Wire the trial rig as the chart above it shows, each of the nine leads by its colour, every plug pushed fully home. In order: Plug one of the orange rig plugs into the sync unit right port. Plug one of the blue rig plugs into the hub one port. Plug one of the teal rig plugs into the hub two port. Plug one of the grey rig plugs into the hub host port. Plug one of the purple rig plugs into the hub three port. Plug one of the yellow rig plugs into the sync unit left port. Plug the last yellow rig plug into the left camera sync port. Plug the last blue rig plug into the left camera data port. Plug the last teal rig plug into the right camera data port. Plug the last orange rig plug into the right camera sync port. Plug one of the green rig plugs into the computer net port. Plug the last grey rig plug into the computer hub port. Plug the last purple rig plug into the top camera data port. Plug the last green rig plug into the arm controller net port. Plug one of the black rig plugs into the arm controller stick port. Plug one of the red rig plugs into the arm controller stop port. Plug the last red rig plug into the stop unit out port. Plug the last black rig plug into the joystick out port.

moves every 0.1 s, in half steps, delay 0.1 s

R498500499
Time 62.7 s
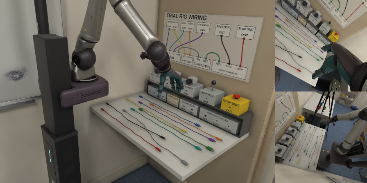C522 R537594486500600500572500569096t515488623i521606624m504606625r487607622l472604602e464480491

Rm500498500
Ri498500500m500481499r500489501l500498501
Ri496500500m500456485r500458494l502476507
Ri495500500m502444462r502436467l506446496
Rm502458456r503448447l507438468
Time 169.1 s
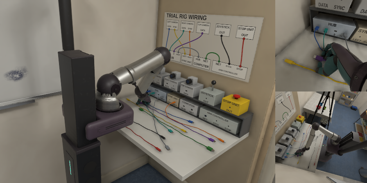C522 R510674625467586540577499564016t517525606i518569608m507544574r490540566l478539560e533562537

hold
Rt500505500i500495500
R501502496
hold
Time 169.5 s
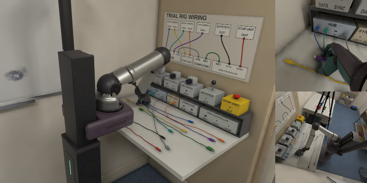C522 R510674625468586540577499564013t517527606i517567608m507544574r490540566l479539560e533562537

R499502496i501495500
Rt500501500i501495500
Rt500501500i500499500
Rt500502500i499501499
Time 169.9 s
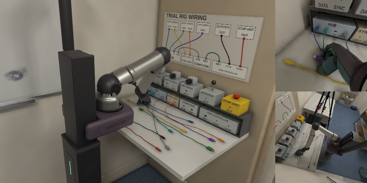C522 R510674625468586540577499564009t517531606i518565608m507544574r490540566l479539560e533562537

Rt500503500
Rt500503500
Rt500503500
hold
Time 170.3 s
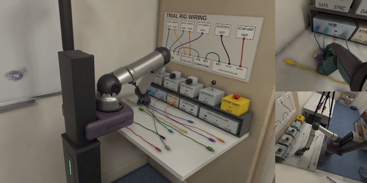C522 R510674625467586540577499564007t518533606i517566607m507544574r490540566l479539560e533562537

Ri500500501
Rt500497500i500499500
Rt500500499i500496499m500500498r500500499l500500498
Rt501503498i501494498m500500497r500500497l500500497
Ri501494498m500500497l501500497
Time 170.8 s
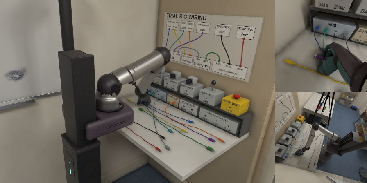C522 R510674625467586540577499564006t518534606i518566607m507544573r490540565l479539559e533562537

Rm500500497r500500497l501500497
R497500495t500505497i501493497m500500497r500500497
R497490495t501512493i502486493m500500497l500500498
R497478495t502520488i504479488m500500497r500500497l500500498
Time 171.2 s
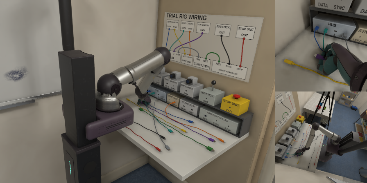C522 R510674625467586540577499564003t518536605i518564607m507544569r491540561l479539556e533562537

R498460498500502500500m500500497l500500498
R500446498500506500500t503521487m500500497r499501497l500501498
R504434499500516500500i505478487m500500497l500501498
R507430497500526500500t503522486
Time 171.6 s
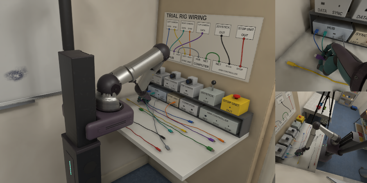C522 R510668625468586540578500562003t518536606i518564607m507544565r490541558l479540553e531557536

R510438500500536500500i505478486m500501498r500501498l500501499
R512454500500542500500e454456517
R514470501500548500500e457474524
R515482499498550500500r500502499l500501499e462488527
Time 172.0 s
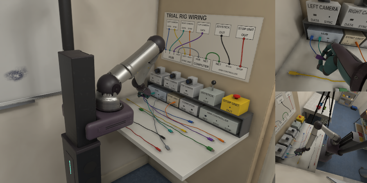C522 R512659625476585546588500547003t518536606i518563608m507545563r490541556l478541552e524548537

R515488499498550500500e464496530
R513490498500550500500
R512492500500550500500
R512492500500550500500
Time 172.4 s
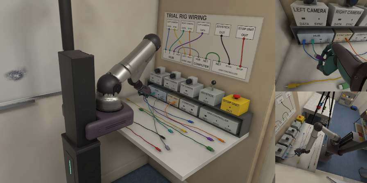C522 R515657626489586551598500521003t518536606i518563608m507545563r490543556l478542551e518546541

R514492501500550500500
R512492500498550500500
R512490500498550500500
R512490500498550500500
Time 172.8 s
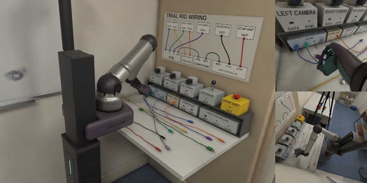C522 R518656626503586552600500493003t518536606i518563608m507545563r490543556l478542551e514548546

R512492502500550500500
R514492503500552500500
R514492503500550498500
R514492503500550500500
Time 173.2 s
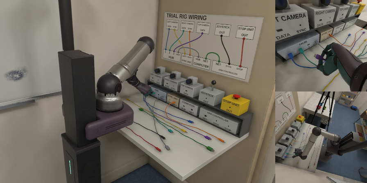C522 R520655627517586548594501466003t518536606i518563608m507545563r490543556l478542551e511551550

R514490503500550500500
R515492505500550500500
R520496510500550500500
R528506516500550500500
